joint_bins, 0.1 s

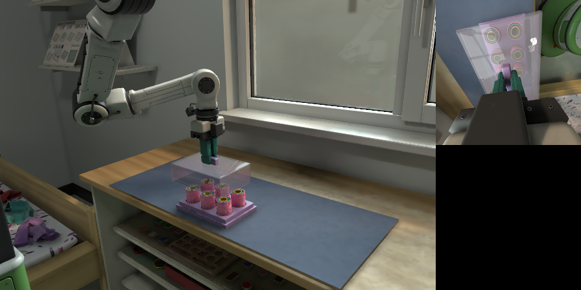R joints -98 42 120 131 -36 -103 50, 554 -7 173, 0 0 -100, -100 0 0, 15. Torso joints 599. Base. Camera -179 -735 549, 69 65 -31, 67 -74 -5

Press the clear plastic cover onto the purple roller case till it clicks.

129 127 130 126 130 129 127 21 128 128 128 128
